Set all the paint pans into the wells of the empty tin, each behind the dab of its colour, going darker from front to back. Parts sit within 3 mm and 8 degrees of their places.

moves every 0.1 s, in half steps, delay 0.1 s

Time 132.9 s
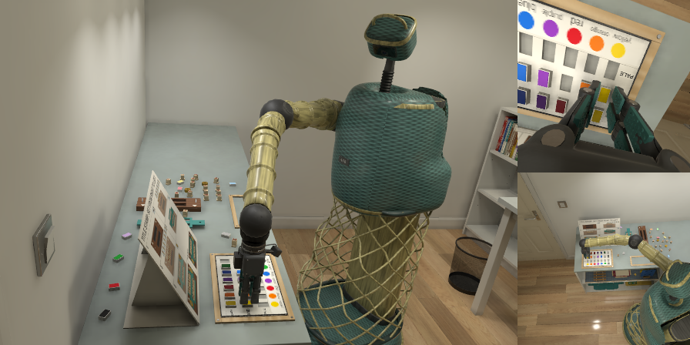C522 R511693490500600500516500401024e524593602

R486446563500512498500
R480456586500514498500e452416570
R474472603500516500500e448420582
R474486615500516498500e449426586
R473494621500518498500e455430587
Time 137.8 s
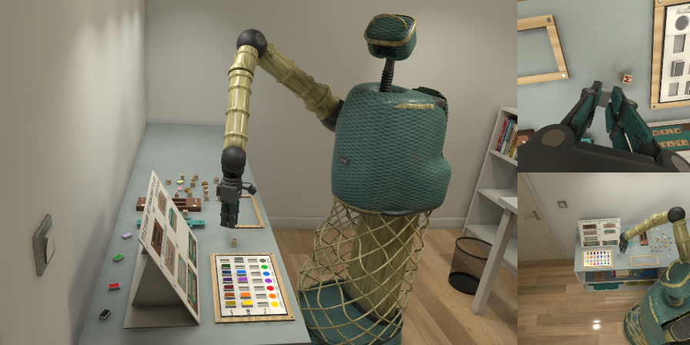C522 R492685578500600500475500403018e498544665

R550472420500474500500e514508456
R553486414500474500500e515518444
R552500416500474500500e514526437
R552510420500474500500e514532437
R544522431500478500500
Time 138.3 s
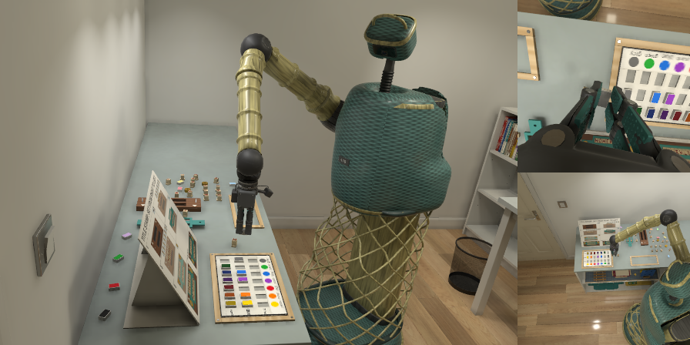C522 R506681556500600501500501400018e502547652

R537532442498480500500
R526538458498484500500
R517542475498488500500
R508536487e493528482
R503530496500498500500
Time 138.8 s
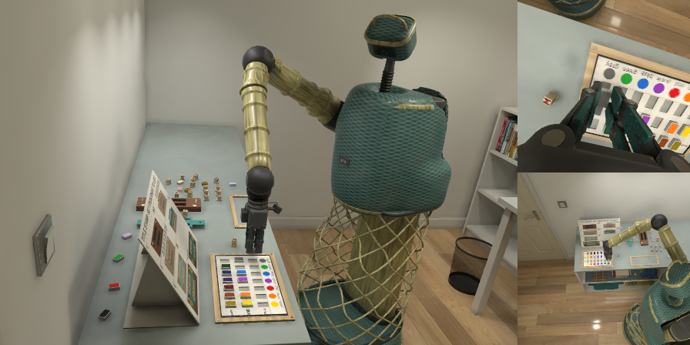C522 R514690544500600500515500401018e505556638

R500520500
R502516500
R500508500
hold
R500500500
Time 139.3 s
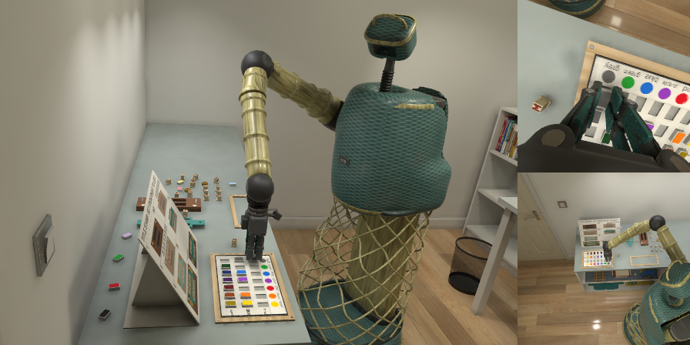C522 R514695544500600501516500401018e504560636

hold
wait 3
R500504502
R502508502
R502510500
R500510500
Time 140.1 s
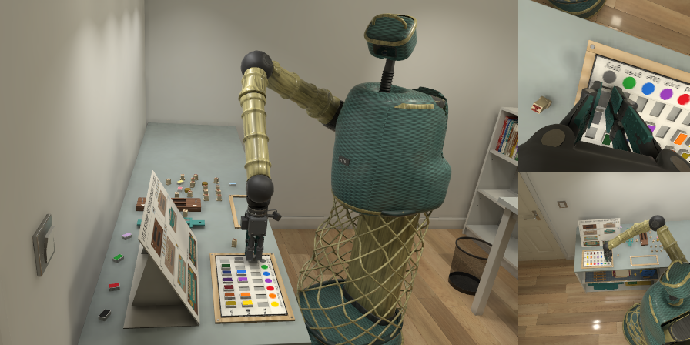C522 R514696544500600501516500401018e504560636

R500510500
R500510500
hold
hold
hold
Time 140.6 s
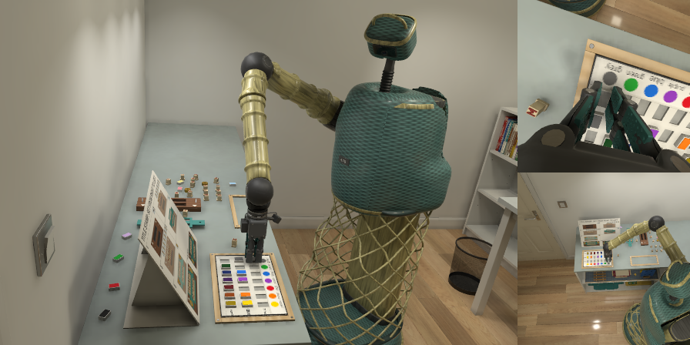C522 R514698544500600501516501401018e504561635

R500502500500500500510
R500502500500500500505
hold
hold
hold
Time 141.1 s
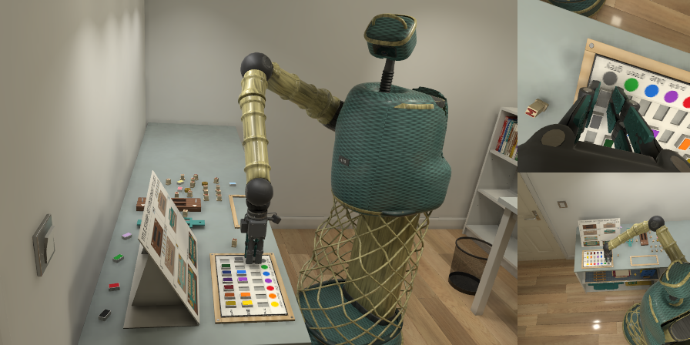C522 R514698544500600500516500401023e504561635

hold
R502492500
R502484500
R500470500e497486514
R495460503500500500511e496480522
R485450515e494472533
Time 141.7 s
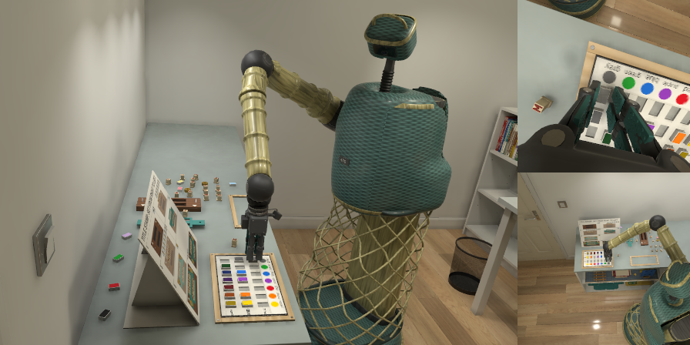C522 R514694544500600500516500401023e504559636

R474444532500502500500e489466549
R458448551e482464564
R442460569e473468576
R430476582500502500500e468478584
R422488591e465486589
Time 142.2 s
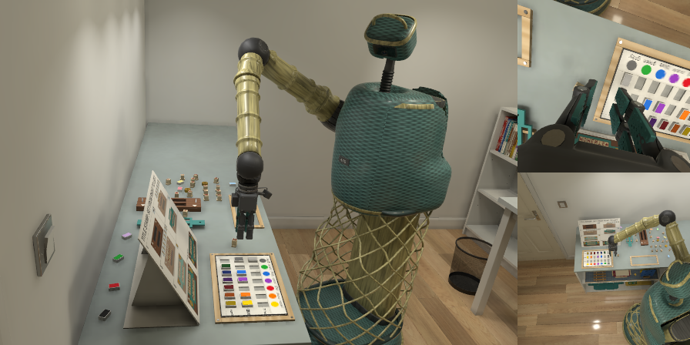C522 R501681560500600500514500401034e498549655

R419494595500504498500e465494589
R419498597e469498590
R419500597502502500500e471502588
R419502597502502500500e473504589
R417500596502504500500e477504587
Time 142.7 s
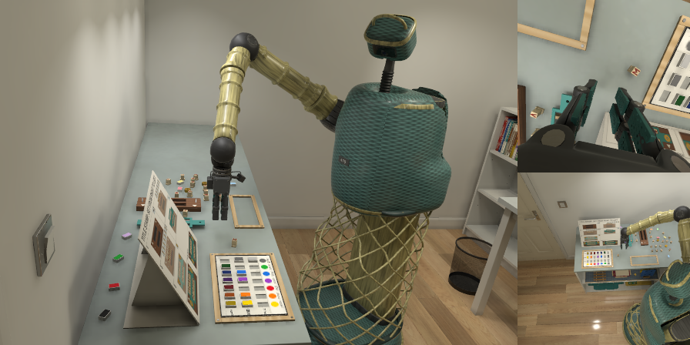C522 R478680586501600500512499401034e489549681

R419500597e479508588
R416500598e483510588
R417500596500502502500e486512585
R419500597500504502500e488516585
R419500597502504500500e491516582
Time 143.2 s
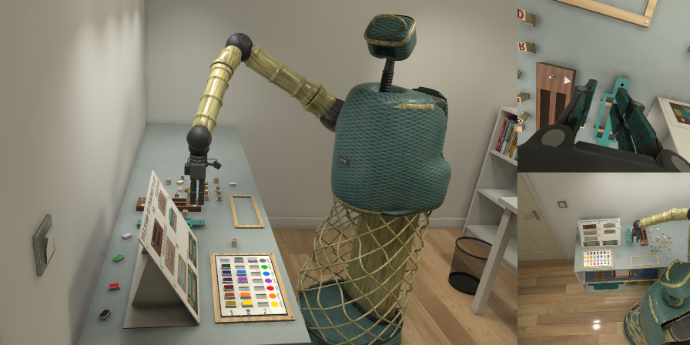C522 R457680610500600499510499400034e485551701

R417502596502504500500e494520576
R417500596e496520577
R419500597500502500500e498522573
R419498595e500522567
R419500593502504502500e499524561
